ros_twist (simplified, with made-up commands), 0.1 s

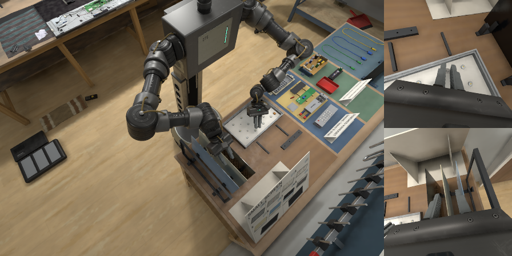R 578 -304 255, 67 1 -75, 1 -100 0, 36. L 524 26 90, 59 -33 -74, -50 -87 0, 11. Base. Camera 689 -577 1121, -36 26 -90, 64 77 -3

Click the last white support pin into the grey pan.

right_twist: {linear: {x: 0.000, y: 0.000, z: 0.000}, angular: {x: 0.00, y: 0.00, z: 0.00}}
right_gripper: {position: 0.036}
left_twist: {linear: {x: -0.205, y: -0.072, z: -0.038}, angular: {x: 0.00, y: 0.00, z: 0.00}}
left_gripper: {position: 0.000}
cmd_vel: {linear: {x: 0.000, y: 0.000}, angular: {z: 0.00}}
